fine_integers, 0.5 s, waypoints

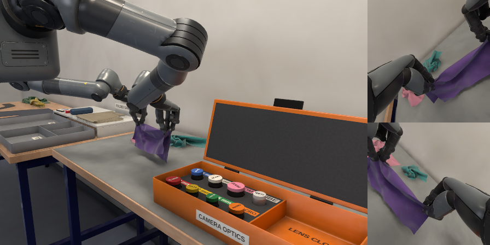R 530 -61 136, 11 2 -99, 98 18 11, 0, tips 18 33 123, 23 47 124, 6 44 123, -14 42 56. L 537 125 138, 13 -2 -99, -98 15 -13, 0, tips 17 -33 124, 24 -49 124, 6 -48 125, -14 -43 56. Camera -159 -885 397, 67 71 -21, 73 -68 0
53021,-6077,13613,19571,23584,1308,0,1757,3265,12292,2346,4686,12370,560,4412,12286,-1353,4248,5638,53687,12526,13811,-19955,23144,-1492,0,1657,-3327,12434,2360,-4858,12427,560,-4779,12505,-1355,-4274,5640

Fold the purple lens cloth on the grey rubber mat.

54095,-6102,13746,19791,23145,1520,0,1805,4491,11929,2244,3970,12061,560,3972,12112,-1337,4215,5710,55066,12560,14021,-19505,23267,-1725,0,1827,-5193,11847,2256,-3909,12016,560,-3939,12034,-1344,-4278,5632
